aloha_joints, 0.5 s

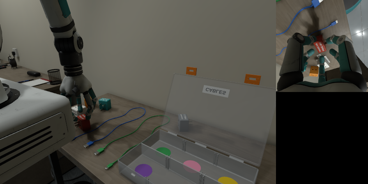R joints -29 24 135 0 22 -61, 377 178 825, -1 0 -100, 1 100 0, 58, tips 0 -38 147, 31 -10 146, 19 26 146, -24 32 147, -32 -10 146. Torso joints 663. Base. Camera 14 -338 1120, 77 54 -35, 56 -83 -4
[-0.506, 0.411, 2.350, 0.009, 0.384, -1.062, 0.36, 0.000, -0.038, 0.147, 0.031, -0.010, 0.146, 0.019, 0.026, 0.146, -0.024, 0.032, 0.147, -0.032, -0.010, 0.146, 0.663, 0.000, 0.000, 0.000]

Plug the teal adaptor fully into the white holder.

[-0.385, 0.515, 2.021, 0.173, 0.717, -0.930, 0.45, 0.000, -0.044, 0.146, 0.040, -0.013, 0.146, 0.025, 0.034, 0.147, -0.025, 0.035, 0.147, -0.041, -0.013, 0.146, 0.663, 0.000, 0.000, 0.000]
